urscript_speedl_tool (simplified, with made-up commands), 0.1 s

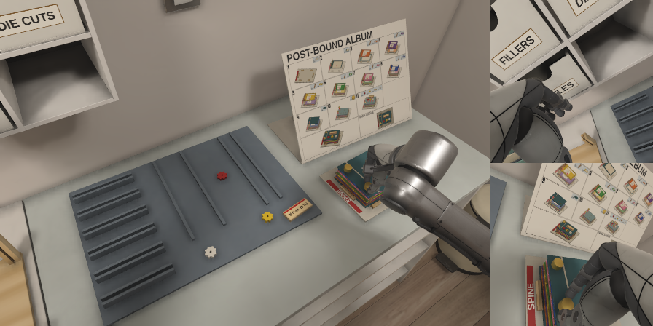R 298 620 501, -1 100 -1, 6 1 100, 8, tips 16 33 134, 17 66 136, 7 48 68, -11 47 61. L -338 308 265, 0 100 0, 65 0 -76, 104, tips 9 10 133, 25 -112 135, 7 -113 135, -11 -113 131. Base. Camera 1473, 0 74 67, 100 0 0

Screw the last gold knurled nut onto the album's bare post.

right: speedl(in_tool([-0.010, 0.000, 0.001, -0.08, -0.03, -0.20]), a=5)
right: rq_move(235)
right: set_thumb([0.000, 0.000, 0.000])
right: set_index([0.000, 0.000, 0.000])
right: set_middle([0.000, 0.000, 0.000])
right: set_ring([0.000, 0.000, 0.000])
left: speedl(in_tool([0.004, 0.003, -0.003, 0.00, 0.00, 0.00]), a=5)
left: rq_move(0)
left: set_thumb([0.000, 0.000, 0.000])
left: set_index([0.000, 0.000, 0.000])
left: set_middle([0.000, 0.000, 0.000])
left: set_ring([0.000, 0.000, 0.000])
set_base([0.000, 0.000, 0.00])
